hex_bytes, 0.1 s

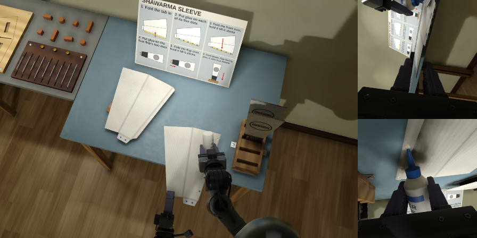R 108 1261 350, -7 69 72, -100 0 -9, 39. L -35 1310 182, 14 0 99, 0 100 0, 26. Base. Camera 2091, 0 94 35, 100 0 0

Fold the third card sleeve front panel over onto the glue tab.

7DB80B7F1800800800FD1800800800800800800BA3800800800
